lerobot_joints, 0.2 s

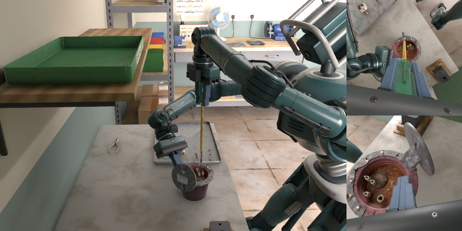R joints 81 15 -91 61 -50 74 -92, 495 39 100, -37 62 -69, 80 59 10, 0. L joints 118 9 -87 78 -64 102 -72, 423 -18 336, -1 0 -100, -58 82 0, 23. Torso joints 352. Base. Camera 568 956 703, -5 -92 -39, -100 5 -1
{"right_j1.pos": 81.3, "right_j2.pos": 15.1, "right_j3.pos": -90.6, "right_j4.pos": 60.7, "right_j5.pos": -49.6, "right_j6.pos": 74.3, "right_j7.pos": -92.0, "right_grip.pos": 0, "left_j1.pos": 117.6, "left_j2.pos": 8.6, "left_j3.pos": -86.6, "left_j4.pos": 78.1, "left_j5.pos": -63.9, "left_j6.pos": 102.4, "left_j7.pos": -71.5, "left_grip.pos": 21, "t1.pos": 351.7, "forward.pos": 0.0, "left.pos": 0.0, "turn_left.pos": 0.0}

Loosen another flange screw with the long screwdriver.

{"right_j1.pos": 81.0, "right_j2.pos": 14.8, "right_j3.pos": -91.1, "right_j4.pos": 60.1, "right_j5.pos": -50.0, "right_j6.pos": 74.4, "right_j7.pos": -92.0, "right_grip.pos": 0, "left_j1.pos": 117.1, "left_j2.pos": 8.8, "left_j3.pos": -86.8, "left_j4.pos": 78.6, "left_j5.pos": -64.2, "left_j6.pos": 101.9, "left_j7.pos": -71.4, "left_grip.pos": 0, "t1.pos": 351.4, "forward.pos": 0.0, "left.pos": 0.0, "turn_left.pos": 0.0}
